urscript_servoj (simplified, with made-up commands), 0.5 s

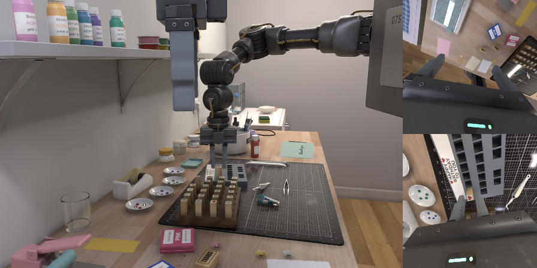R joints 93 42 -116 101 -66 -2 60, 504 -327 785, 0 1 -100, -100 4 0, 24. L joints 131 28 -128 90 -75 35 144, 559 298 1071, 0 0 -100, 0 -100 0, 110. Torso joints 677. Base. Camera 537 675 1106, 2 -98 -22, -100 -2 -2
right: servoj([1.6294, 0.7412, -2.0261, 1.7660, -1.1477, -0.0350, 1.0517])
right: rq_move(199)
left: servoj([2.2876, 0.4955, -2.2312, 1.5701, -1.3034, 0.6169, 2.5191])
left: rq_move(0)
set_torso([0.677])
set_base([0.000, 0.000, 0.0000])

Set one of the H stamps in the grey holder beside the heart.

right: servoj([1.6954, 0.5786, -2.0204, 1.8330, -1.1753, 0.0023, 0.6588])
left: servoj([2.2883, 0.4960, -2.2304, 1.5719, -1.3037, 0.6164, 2.5203])
set_base([0.000, 0.000, -0.0001])
